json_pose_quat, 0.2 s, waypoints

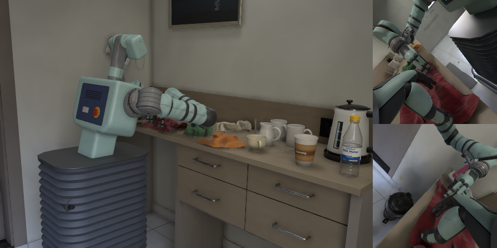R 416 78 867, 0 3 -100, 3 100 3, 41, tips 13 13 104, 18 66 105, 4 66 105. L 429 220 877, 0 0 -100, 1 100 0, 67, tips 12 0 105, 18 -80 106, 3 -79 105. Base. Camera -797 -1386 1259, 68 70 -20, 72 -70 2
{"right": {"position": [0.416, 0.078, 0.867], "rotation": [0.001, -0.015, -1.000, -0.014], "gripper": 0.041, "thumb": [0.013, 0.013, 0.104], "index": [0.018, 0.066, 0.105], "middle": [0.004, 0.066, 0.105]}, "left": {"position": [0.429, 0.220, 0.877], "rotation": [0.002, -0.007, -1.000, 0.000], "gripper": 0.067, "thumb": [0.012, 0.000, 0.105], "index": [0.018, -0.080, 0.106], "middle": [0.003, -0.079, 0.105]}, "base": [0.000, 0.000, 0.000]}

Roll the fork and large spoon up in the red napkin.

{"right": {"position": [0.417, 0.078, 0.861], "rotation": [0.000, -0.015, -1.000, -0.014], "gripper": 0.040, "thumb": [0.012, 0.013, 0.104]}, "left": {"position": [0.439, 0.213, 0.880], "rotation": [0.003, -0.024, -1.000, -0.004], "gripper": 0.070, "thumb": [0.012, 0.002, 0.105], "index": [0.018, -0.081, 0.106], "middle": [0.003, -0.081, 0.105]}}
